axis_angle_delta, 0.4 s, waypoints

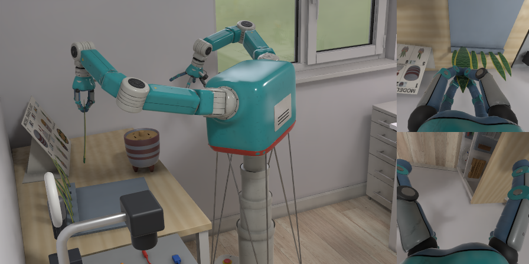R 418 -195 256, 35 9 -93, 89 27 37, 126, tips 0 -94 107, 94 0 109, 0 95 109, -95 0 109. L 470 477 361, 8 7 -99, -100 -4 -9, 0, tips 0 6 122, 7 0 122, 0 -7 122, -7 0 123. Base. Camera -779 1820 920, 47 -81 -35, -88 -48 -5

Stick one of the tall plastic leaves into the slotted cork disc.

right position: 0.0 0.0 0.0; thumb: 0.0 -0.1 0.0; index: 0.1 0.0 -0.1; middle: 0.0 0.0 0.0; ring: 0.1 0.0 0.0
left position: -4.3 -14.3 5.9; rotation: -0.63 0.52 0.58 8.1; gripper: 0.0; thumb: 0.0 -2.1 -1.6; index: -3.0 0.0 -2.5; middle: 0.0 2.9 -2.4; ring: 3.1 0.0 -2.5
base: 0.0 0.0 0.0
